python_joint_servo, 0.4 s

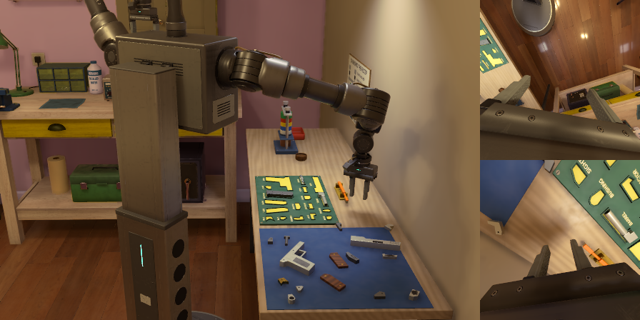R joints 61 58 -89 82 -64 -11 112, 464 -484 66, 0 0 -100, 2 100 0, 40. L joints -4 139 22 117 -74 49 135, 366 429 578, 0 0 -100, 0 100 0, 110. Torso joints 868. Base. Camera -1204 -1049 863, 78 51 -36, 54 -84 0
right.servo_j([1.065, 1.009, -1.550, 1.424, -1.120, -0.201, 1.957])
right.gripper.move(0.040)
left.servo_j([-0.069, 2.424, 0.379, 2.037, -1.297, 0.849, 2.363])
left.gripper.move(0.110)
torso.move(0.868)
base.move(0.000, 0.000, 0.000)

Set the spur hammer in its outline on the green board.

right.servo_j([1.006, 1.178, -1.567, 1.349, -1.009, -0.105, 1.938])
left.servo_j([-0.068, 2.426, 0.379, 2.034, -1.299, 0.851, 2.360])
torso.move(0.867)
